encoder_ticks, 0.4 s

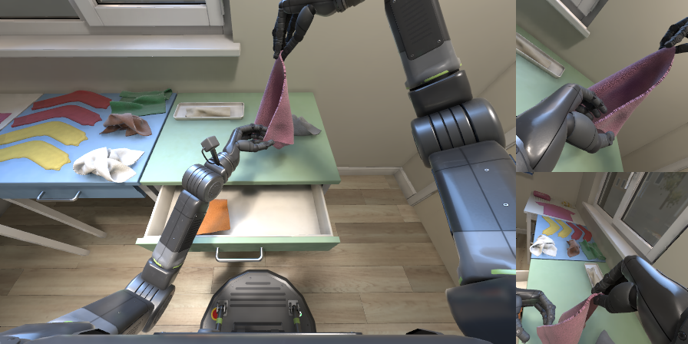R joints 91 21 -42 66 91 -82 -10, 603 -51 1104, -7 36 -93, 56 79 26, 0, tips 13 38 126, 24 48 125, 3 50 127, -12 47 122, -28 49 109. L joints 19 8 -25 119 17 -42 84, 513 -25 923, 32 -94 -14, -94 -33 0, 33, tips 15 -23 125, 21 -71 126, 4 -71 125, -13 -71 122, -28 -74 110. Torso joints 216. Base. Head 0 48. Camera 129 -1 1291, 58 0 -82, 0 -100 0
3089,2286,1567,2797,3088,1119,1933,0,13,38,126,24,48,125,3,50,127,-12,47,122,-28,49,109,2261,2137,1761,3403,2237,1570,2999,33,15,-23,125,21,-71,126,4,-71,125,-13,-71,122,-28,-74,110,216,0,0,2048,2048,2593

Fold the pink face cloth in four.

3089,2287,1568,2798,3088,1118,1933,0,17,64,116,20,38,121,4,42,122,-12,48,122,-28,49,109,2273,2123,1731,3385,2177,1576,3044,32,15,-24,125,21,-70,126,4,-70,125,-13,-71,122,-28,-73,110,215,0,0,2048,2047,2594
